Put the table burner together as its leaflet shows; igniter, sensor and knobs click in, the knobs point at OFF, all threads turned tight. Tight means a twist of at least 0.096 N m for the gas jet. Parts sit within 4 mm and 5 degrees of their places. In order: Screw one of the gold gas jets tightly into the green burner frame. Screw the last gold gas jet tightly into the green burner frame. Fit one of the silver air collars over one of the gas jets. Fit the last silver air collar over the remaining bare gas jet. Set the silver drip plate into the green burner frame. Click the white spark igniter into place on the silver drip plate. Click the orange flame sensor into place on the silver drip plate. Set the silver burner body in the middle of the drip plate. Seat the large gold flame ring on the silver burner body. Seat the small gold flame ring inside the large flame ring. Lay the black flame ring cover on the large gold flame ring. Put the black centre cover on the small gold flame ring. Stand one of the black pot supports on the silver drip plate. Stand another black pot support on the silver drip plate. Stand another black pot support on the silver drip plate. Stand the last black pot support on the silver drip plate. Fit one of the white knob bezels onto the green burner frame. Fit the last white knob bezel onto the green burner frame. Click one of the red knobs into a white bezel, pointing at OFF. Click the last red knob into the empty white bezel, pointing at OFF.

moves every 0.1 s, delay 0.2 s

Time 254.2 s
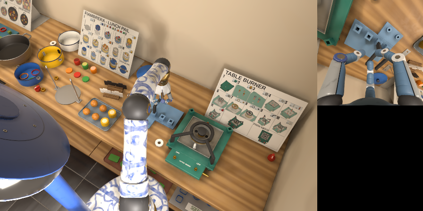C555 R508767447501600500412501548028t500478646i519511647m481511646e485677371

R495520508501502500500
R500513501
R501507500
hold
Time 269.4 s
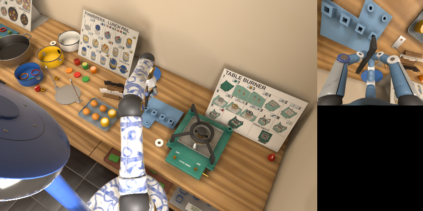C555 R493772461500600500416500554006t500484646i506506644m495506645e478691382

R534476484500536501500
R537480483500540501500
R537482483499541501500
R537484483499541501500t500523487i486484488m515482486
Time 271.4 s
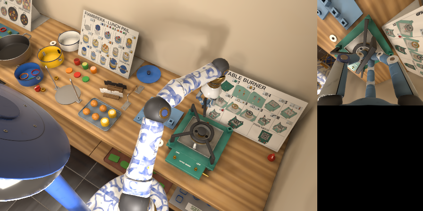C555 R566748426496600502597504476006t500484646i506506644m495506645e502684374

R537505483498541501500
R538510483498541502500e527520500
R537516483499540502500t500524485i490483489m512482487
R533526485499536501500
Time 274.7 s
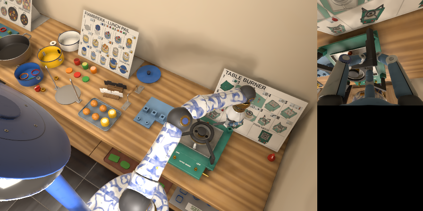C555 R594772412495600502520502402000t500491643i504502641m494501643e523702376

R499491500i504503505m500502503
hold
R500498500i498499501m504498500
Rt500506498i496497498m505496497e500503502
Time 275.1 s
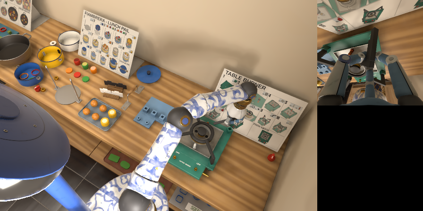C555 R594767412495600502520502402005t500486646i507504645m492504646e523700375

Rt500515493i486492491m515491490
Rt500522488i478487482m523486481
Rt500522487i477486480m524485479
Rt500520489i477487482m524485480
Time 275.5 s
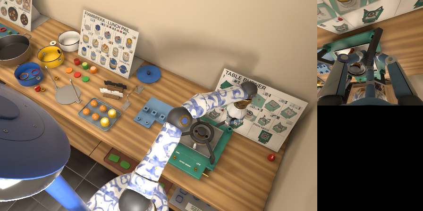C555 R594767412495600501520502402005t500484647i507504646m494505647e523701376

hold
Rm523488482
hold
R500498499e504493495
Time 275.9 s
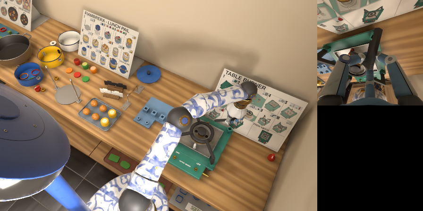C555 R594767412495600501520502402000t500490644i505502644m495502645e523701376

Re507487489
Re509485486
Rt500515492i477490483e510486485
R500498500e511488485
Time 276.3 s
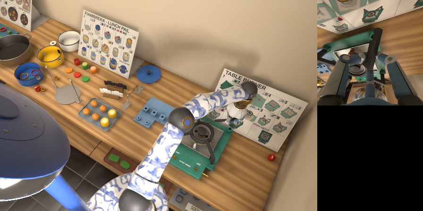C555 R594767412495600501520502402000t500490644i505502644m495502645e524698374

Re511490485
Re512491485
R501498500t500515491e513493484
Re513495485
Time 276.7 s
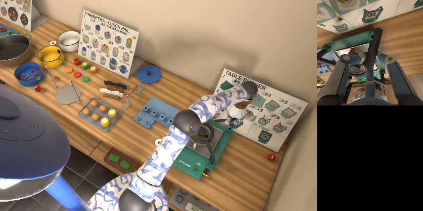C555 R594767412495600501520502402000t500490644i505502644m495502645e528694368

R500495499e510495486
R499486499501499500500e504492489
R496476500502494499500e498487491
R488472503505484498500
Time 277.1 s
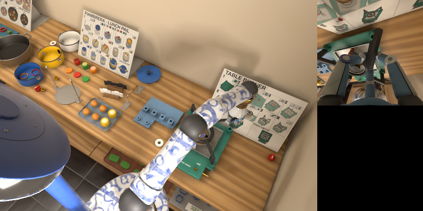C555 R594766412495600502521503402000t500490644i505502644m495502645e533691362

R482473504508475497500i476490482
R478478504510470496500
R478484504510469495500
R478488505510468494500
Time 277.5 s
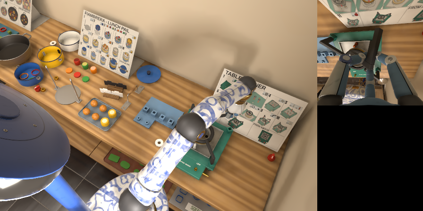C555 R589756414497600509545509411000t500491644i505502644m495502645e530682357

R478489505510468493500
R478491505509469493500
R478492505509470492500
R478494505509470490500
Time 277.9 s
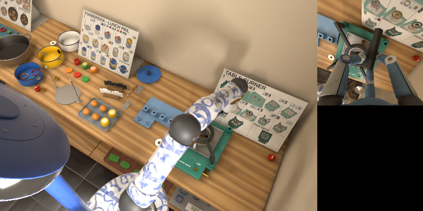C555 R580751417500597522581513442000t500491644i505502644m495502645e524671348

R478494505509470489500
R478495504509470488500i476491482
R478496505509471487500
R478496505509471486500
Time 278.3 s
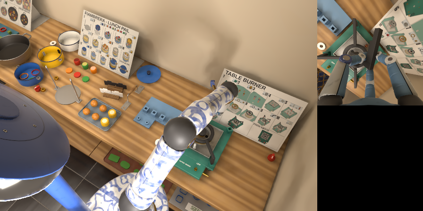C555 R571749420502594535599504483000t500491644i505502644m495502645e519664341

R478497505508472486500
R478498504508472485500t501514492
R479499505508472483500t501514492
R479499505508473482500t501514492
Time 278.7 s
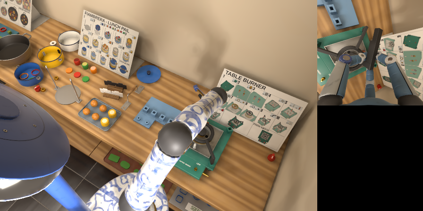C555 R562747422504588547596483523000t500491644i505502644m495502645e515659333

R478500505507474482500t501514492e499496485
R478500505507474481500t501514492e501497485
R479500505507474480500t501514492e503498485
R478501505507475479500t501514492e506500486
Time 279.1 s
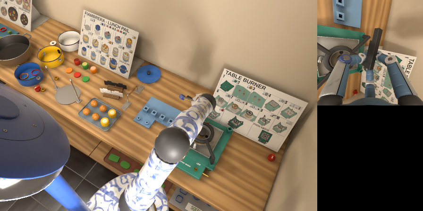C555 R553747425506581558572456554000t500491644i505502644m495502645e513657327

R478502505507476478500t501514492
R479503505507477477500t501514492i475491482
R479503505507478477500t501514492
R478503505507478476500t501514492
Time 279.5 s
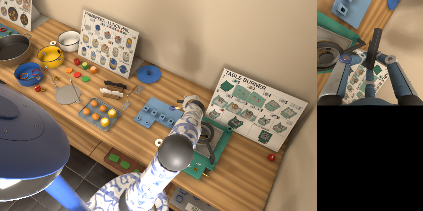C555 R544748427508573568532434567000t500491644i505502644m495502645e515657322

R478504505506479475500t501514492
R478505505506480475500t501514492i475492482
R478506506506481474500t501514492
R479506505506482474500t501514492
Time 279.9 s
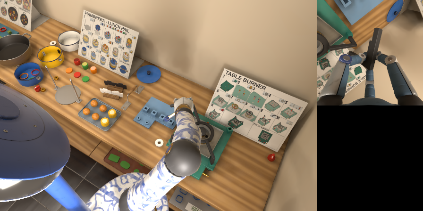C555 R535749430510563577486424564000t500491644i505502644m495502645e519658319

R478507505506482473500t501514492
R478508506506483472500t501514492
R478510506506484471500t501514492
R478512506506486471500t501514492
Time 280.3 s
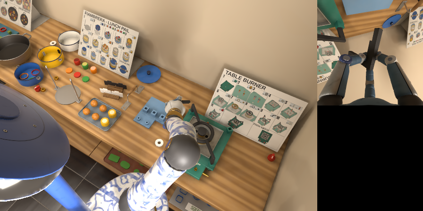C555 R526752433511552585442434548000t500491644i505502644m495502645e519659323

R478516505505487471500t501514492
R479522505505488472500t500514491
R483529505505490476500t500512493i484484485m524494484
R490535503503495485500m524495484e521533539
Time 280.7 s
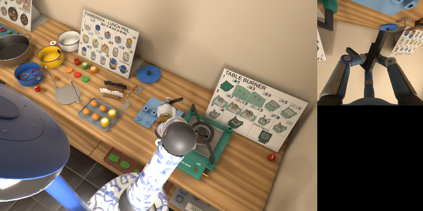C555 R517757435512540591412463529000t500494642i497508642m496496643e518662335

R496537501501499494500
R499531499m527495481
R501523499500500500500m528496481
R501513500m529496480
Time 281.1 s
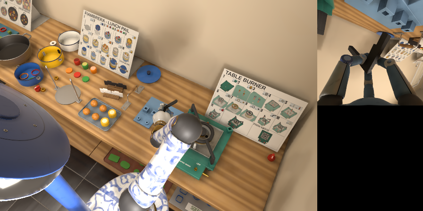C555 R513772437513535593405479522000t500494642i495507641m493496645e525674351

R500506500i488483487m530496480
Rm531496479
hold
Rt499511494m533497478
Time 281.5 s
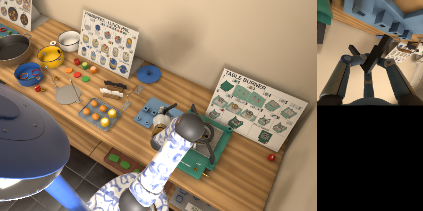C555 R513777437513535593405479521000t500494642i494507641m491497645e529680356

Rt499511494
Rt499511493m534498477
Rt499511493i488483486
Rt499511494m535498477
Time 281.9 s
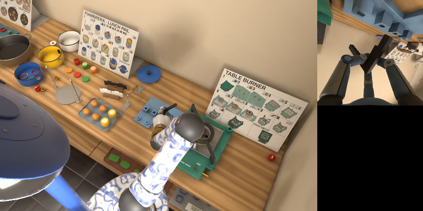C555 R513777437513535593405479521000t500495642i494507641m491497646e529680356

Rt499510494
R499500501500499499500t499510494m535498476
R495500506501498498500t499510494m536498476
R491500511502497498500t498510494
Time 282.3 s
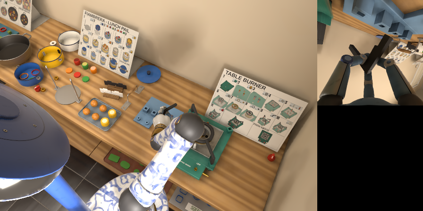C555 R513777437513535593405479521000t500495642i494507641m491497646e529680356

R488500514502496498500t498509495m536499475
R488500514502496497500t498509495m537499475e500509509
R488500514503496497500t498509495e501510509
R488500514503495497500t498509495m537499474
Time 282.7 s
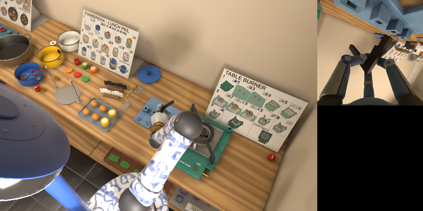C555 R509777441510532594403481516000t500495643i494507641m491497646e528682359

R488500514504494497500t498508496m538499474
R490500512505494496500t498508496
R492501510505494496500t498508496m538499473
R493501508506493495500t498508496
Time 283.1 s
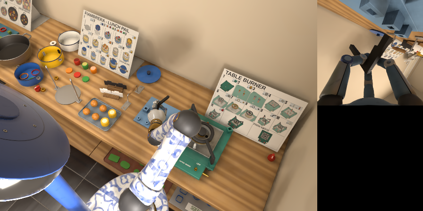C555 R504777448504527596401485508000t500494643i494507641m492497646e528686363

R494501506507493495500t498508496m539499473
R496501506507494495500t497508496
R497501505506494495500t497508496
R497501504505495496500t497508496m539499472
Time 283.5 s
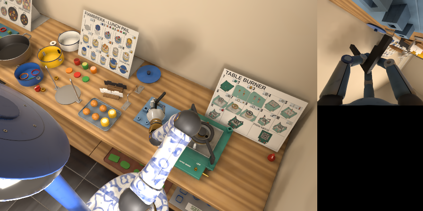C555 R501778451497519598400492498000t500494643i494508642m492497646e529692366

R498502502t497508496
R499502501501499499500t497508496i487482486
Rt497508496
R500500499t497508495m540498471
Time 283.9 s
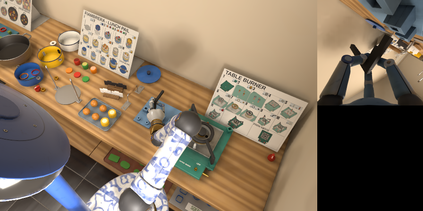C555 R500779453492514599400496492000t500495643i494508642m492497646e530696368

Rt497508496
Rt497508496
Rt497508496i487481485
Rt497508496
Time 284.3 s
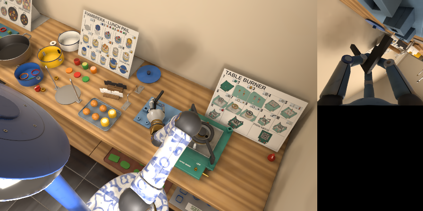C555 R500779453492514599400497492000t500495643i494508642m492498646e530696368

Rt497508496m540497470
Rt496508496
R500500500501501500500t496508496
R500501500502503500500t496508495
R499503500503503500500t496508495
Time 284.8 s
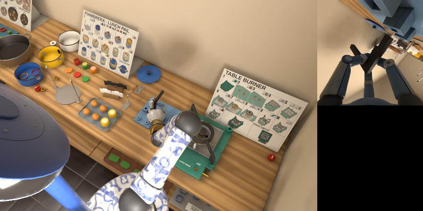C555 R500779453492514599400497492000t500495643i494508642m492498646e530696368

R499504500502503500500t496508495
R500504500t496508496
Rt497508496
Rt497508496
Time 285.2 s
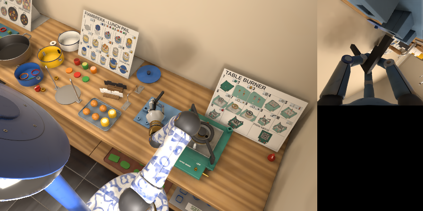C555 R500780453496511599400497496000t500495643i494508642m492498646e530699370

Rt496508496
Rt496508496
Rt496508496
Rt496508496
Rt496508495
Rt496508495
R500500500t496508496
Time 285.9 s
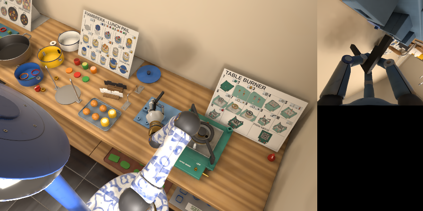C555 R500781453496511599400497496000t500495643i494508642m492498646e530700371

R499501501t496508496
R499502501t496508496
R500502500t496508496
Rt496508496
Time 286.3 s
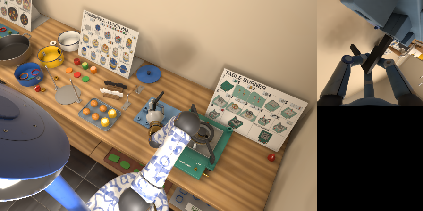C555 R500781453496511599400497496000t500495643i494508642m492498646e530700371

R500501500t496508496
R500502500t496508495
R500502500t496508495
R500502499t496508496
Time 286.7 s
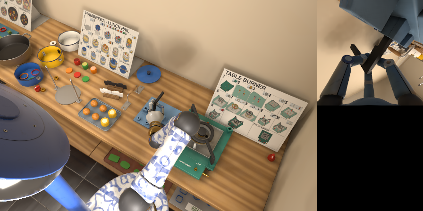C555 R500782453496511599400497496000t500495643i494508642m492498646e530701371

Rt496508496
Rt496508496
Rt496508496
Rt496508496
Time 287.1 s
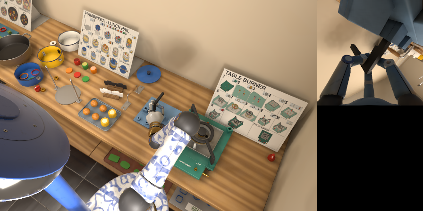C555 R500783453496511599400497496000t500495643i494508642m492498646e530702372

Rt496508496
Rt496508495
R500500500t496508495
R500501500t496508496
R500503500t496508496
R500504500t496508496
R500503500t496508496
Rt496508496
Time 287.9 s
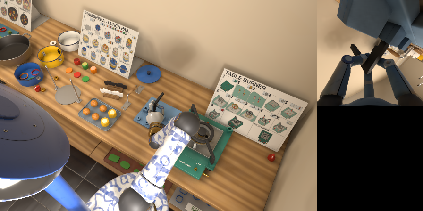C555 R500784453496511599400497496000t500495643i494508642m492498646e530703372

Rt496508496
Rt496508495
Rt496508495
Rt498505497i490490491m530493480
Rt499501500i498497498m507500497
Rt500499500i501500500m500501500
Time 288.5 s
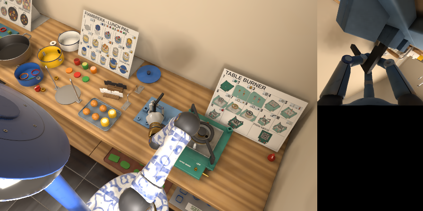C555 R500785453496511599400497496000t500495643i494508642m492498646e530704372

Rt500499500i502500500m500501500
Rt500498500i502500500m500501499
R500500499t500498500i502500500m500502499
Rt500491501i511503502m495506499
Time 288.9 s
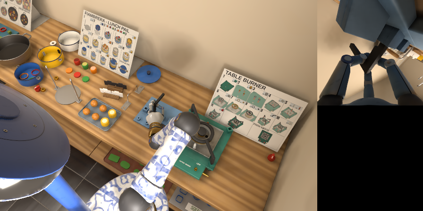C555 R500785453496511599400497496004t500493644i495509642m488498647e530704372

Rt500482502i517507503m491509500
R500499500t500479502i519503503m492511500
Rt500482502i514500503
Rt500488501i509498501m499505500
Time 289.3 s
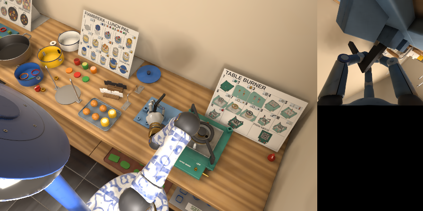C555 R500785453496511599400497496013t500484645i504512644m485503646e530704372

Rt500493501i505499501
Rt500497501
Rt500500501
Rt500502501
